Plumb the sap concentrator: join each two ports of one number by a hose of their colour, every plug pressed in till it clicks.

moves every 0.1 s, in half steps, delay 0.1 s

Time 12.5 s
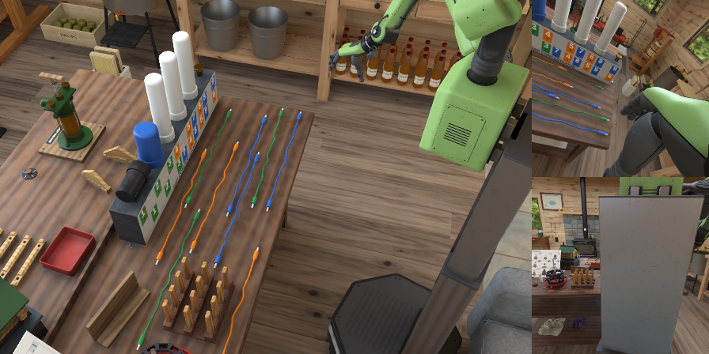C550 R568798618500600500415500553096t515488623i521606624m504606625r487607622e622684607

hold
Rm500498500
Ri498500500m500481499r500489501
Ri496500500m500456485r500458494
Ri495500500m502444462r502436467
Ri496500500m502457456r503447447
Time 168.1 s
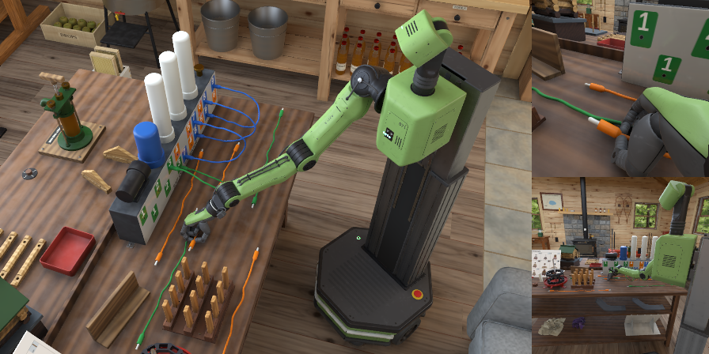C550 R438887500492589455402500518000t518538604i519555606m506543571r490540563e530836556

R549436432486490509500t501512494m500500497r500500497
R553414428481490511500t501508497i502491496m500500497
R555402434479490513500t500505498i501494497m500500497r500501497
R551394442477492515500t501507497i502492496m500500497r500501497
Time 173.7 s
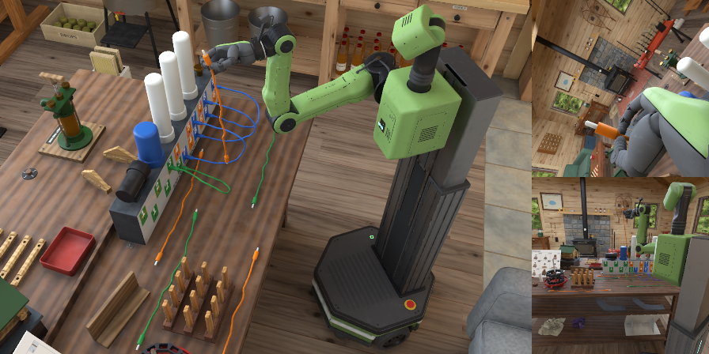C550 R461722527445502416421530553000t518538606i521554608m506545562r490543555e512788554

hold
hold
R505528503
R510560506498500499500
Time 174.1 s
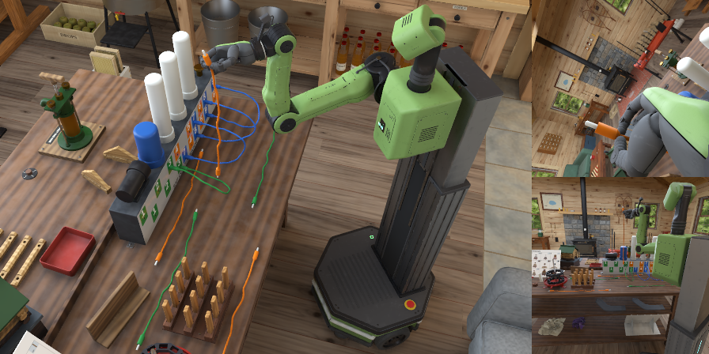C550 R461722527445502416421530553000t518538606i521554608m506545562r490543555e512788554

R510590507492502500500
R512602507487502504500
R512610507488502503500
R514608506491502498500
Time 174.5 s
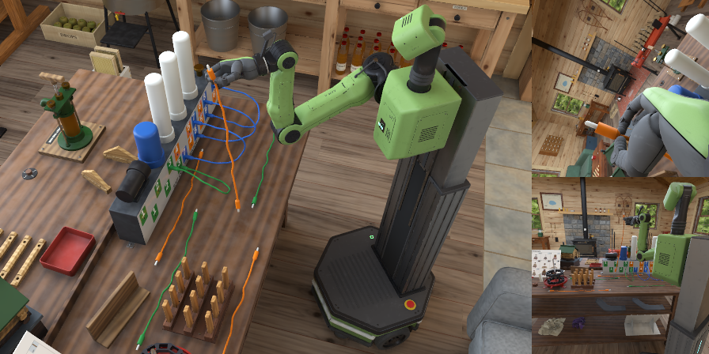C550 R463738528444497417421532552000t518538606i521554608m506545562r490543555e517805556

R512594505498502492500
R505582505503502487500
R492586515509504481500t501508496i500492495
R480600526512508476500t501507496
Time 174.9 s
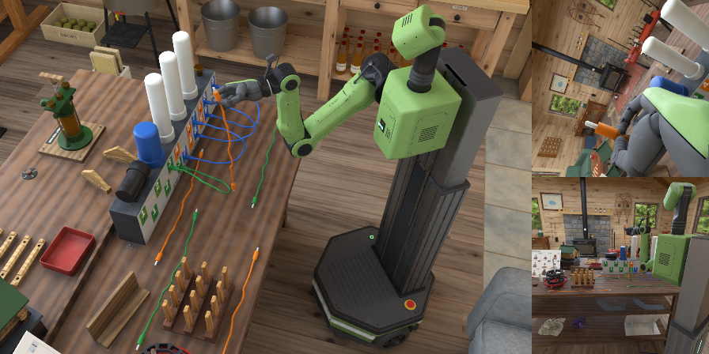C550 R465757530443497418423537552000t518538606i521554608m506545562r490543555e527822559

R475610538516510475500
R474610547518512474500
R462596565521516478500
R447578579524518481500
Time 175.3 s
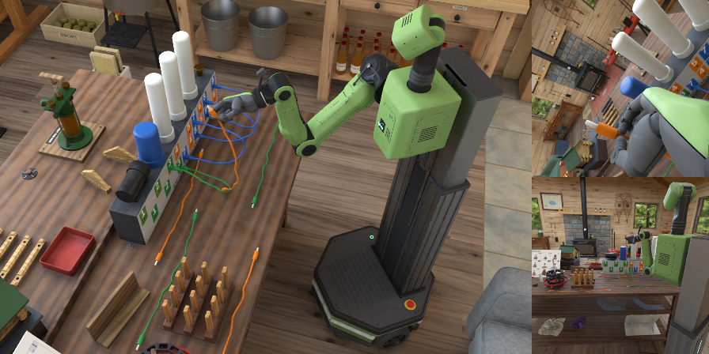C550 R460780537439515422433544561000t518537606i520554608m506545562r490543555e532831569

R437570588524520483500
R434570589520520482500t501508496
R434574585515522481500
R440578583511522478500t501509496i500491495
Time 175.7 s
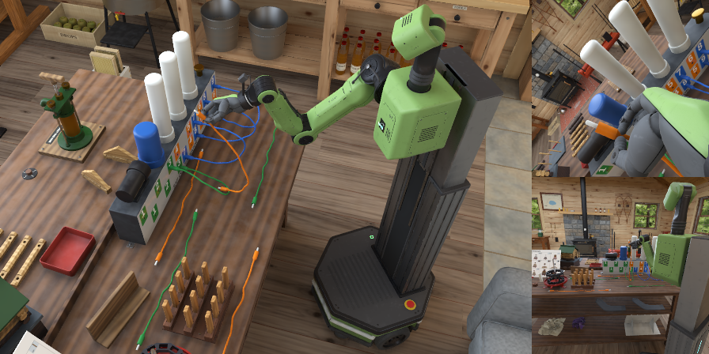C550 R448796554433535435448541575000t518538606i520554608m506545562r490543555e531831584

R448584583507524479500t501510495i501490494
R459592582504524478500t501512494i501488493
R477600579502524477500t501511494i502489493
R494604574501526475500t501509496i502491495
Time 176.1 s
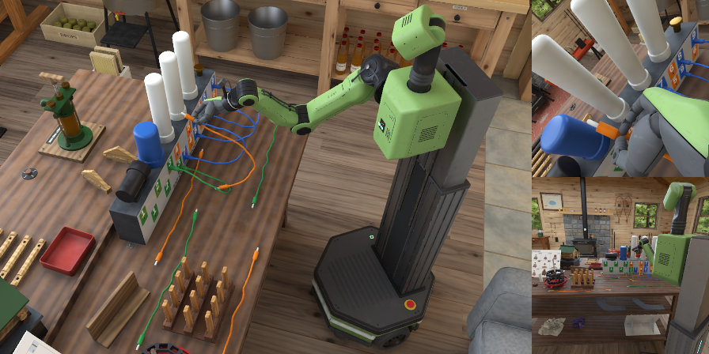C550 R437814571430549448467543584000t517538606i519554608m506545562r490543555e531830594

R513608567500526471500t501508496i501492495
R523608560501526466500t501507496
R530612554500526463500
R530614548500526463500t501508496
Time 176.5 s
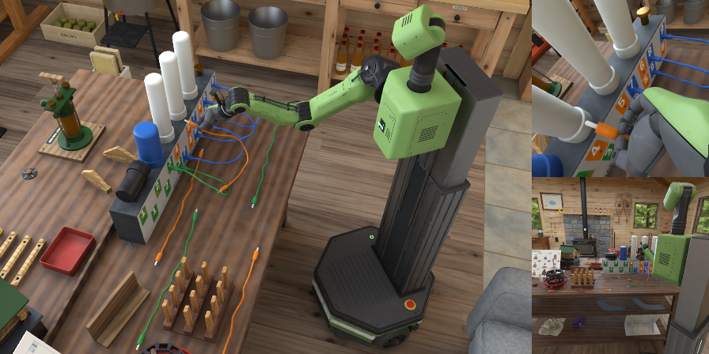C550 R438837585433563461492547588000t518538606i521554609m506545562r490543555e534832600

R524618541500522463500
R516620535499520467500
R503608526498514478500
R495594520498508486500t501510495i500490494
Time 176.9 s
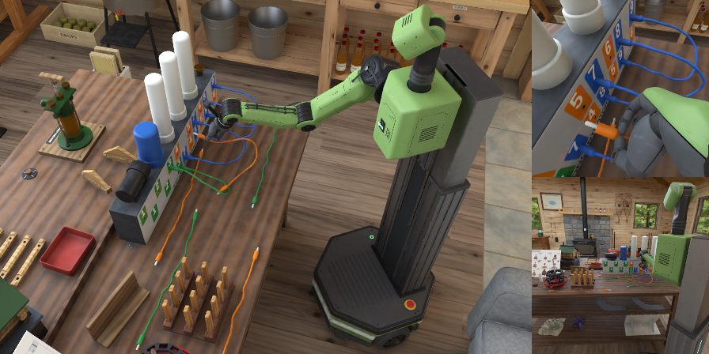C550 R444862594445578470518546587000t518538606i521554608m506545562r490543555e535833600

R490572515498502494500t501511494i501489493
R489556511498500501500t501513493i500487492
R488542508t502514492i501486491
R489534505499500502500t502513493i503487492
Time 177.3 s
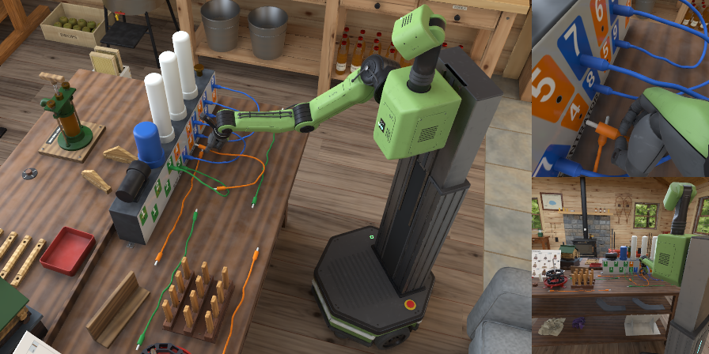C550 R442879598449581471524546586000t517538606i519554608m506545562r490543555e534832598

R492518502499500502500t501508496i501491495
Rt501507497i501493496
hold
R502500499
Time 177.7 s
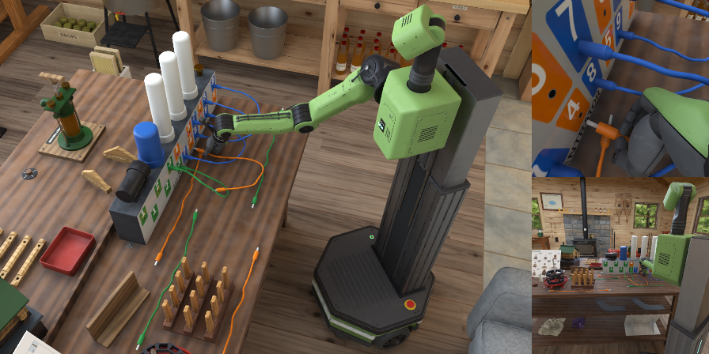C550 R440883598448580470523547585000t517538606i519554608m506545562r490543555e533832598

hold
hold
hold
hold
